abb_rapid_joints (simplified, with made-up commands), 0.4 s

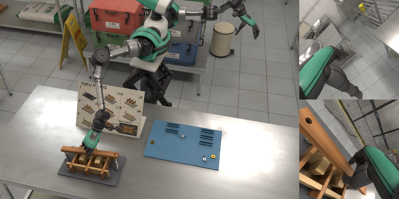R joints 78 131 -113 80 55 -41 53, -56 -833 939, -35 -7 -94, 14 -99 2, 14, tips 15 27 124, 15 67 125, 6 45 63, -11 43 56, -22 42 51. L joints 91 21 -49 81 49 -105 42, 573 90 1275, 0 0 -100, -100 0 0, 96, tips 15 12 123, 21 -106 124, 4 -106 125, -13 -107 122, -28 -104 102. Torso joints 332. Base. Camera 612 -1699 2330, -25 68 -69, 93 36 1
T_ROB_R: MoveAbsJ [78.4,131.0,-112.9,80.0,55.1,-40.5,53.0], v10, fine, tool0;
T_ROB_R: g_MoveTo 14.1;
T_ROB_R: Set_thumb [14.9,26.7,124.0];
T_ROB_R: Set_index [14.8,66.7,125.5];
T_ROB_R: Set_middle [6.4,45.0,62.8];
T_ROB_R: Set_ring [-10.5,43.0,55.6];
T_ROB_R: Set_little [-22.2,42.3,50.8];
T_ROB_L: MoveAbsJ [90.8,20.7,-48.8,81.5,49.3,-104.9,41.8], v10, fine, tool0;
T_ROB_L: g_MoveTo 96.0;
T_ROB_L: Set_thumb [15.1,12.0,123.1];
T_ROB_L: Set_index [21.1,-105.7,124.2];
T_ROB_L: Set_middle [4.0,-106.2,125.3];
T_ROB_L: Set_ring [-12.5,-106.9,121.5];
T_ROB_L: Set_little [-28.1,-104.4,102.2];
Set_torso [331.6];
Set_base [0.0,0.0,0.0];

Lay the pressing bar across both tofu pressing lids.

T_ROB_R: MoveAbsJ [77.9,130.5,-112.6,80.8,52.8,-42.2,55.1], v10, fine, tool0;
T_ROB_R: g_MoveTo 0.0;
T_ROB_R: Set_thumb [18.2,38.9,120.9];
T_ROB_R: Set_index [17.0,55.7,122.9];
T_ROB_R: Set_ring [-10.8,43.2,55.2];
T_ROB_R: Set_little [-21.8,42.3,50.7];
T_ROB_L: MoveAbsJ [90.7,20.7,-48.8,81.3,49.3,-104.8,41.7], v10, fine, tool0;
Set_base [0.0,-0.1,0.0];
